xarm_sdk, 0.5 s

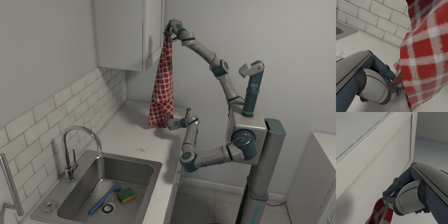R 558 -258 1642, 54 -73 -42, 25 -34 91, 0, tips 17 41 123, 26 48 119, 6 48 123, -8 28 65, -17 31 56. L 509 -231 1030, 38 -78 -49, -90 -44 1, 0, tips 15 -39 123, 24 -55 121, 7 -52 124, -9 -31 78, -18 -32 70. Camera 317 1232 1881, 12 -88 -47, -98 -17 5
right.set_servo_cartesian([558.0, -258.4, 1641.7, 114.9, -0.1, 36.2])
right.set_gripper_position(0)
right.move_thumb(16.7, 41.5, 123.0)
right.move_index(25.7, 48.5, 119.2)
right.move_middle(6.5, 47.9, 123.2)
right.move_ring(-8.2, 28.3, 64.6)
right.move_little(-16.8, 31.1, 56.1)
left.set_servo_cartesian([509.4, -231.4, 1029.6, 179.1, -60.4, -63.1])
left.set_gripper_position(0)
left.move_thumb(15.2, -38.6, 123.5)
left.move_index(24.3, -54.9, 121.2)
left.move_middle(7.0, -51.9, 124.2)
left.move_ring(-8.7, -31.3, 78.2)
left.move_little(-18.4, -32.2, 70.2)

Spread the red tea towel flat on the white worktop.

right.set_servo_cartesian([557.9, -258.3, 1641.9, 114.9, -0.1, 36.1])
right.move_thumb(20.1, 73.5, 104.7)
right.move_index(18.9, 36.9, 113.7)
right.move_middle(3.7, 32.5, 114.2)
right.move_ring(-8.4, 28.4, 63.7)
right.move_little(-16.1, 31.1, 56.8)
left.set_servo_cartesian([509.3, -231.4, 1029.7, 179.1, -60.4, -63.1])
left.set_gripper_position(2)
left.move_thumb(18.8, -68.1, 107.7)
left.move_index(20.3, -40.3, 115.4)
left.move_middle(4.0, -35.9, 115.2)
left.move_ring(-8.7, -30.3, 74.2)
left.move_little(-16.4, -31.2, 66.2)
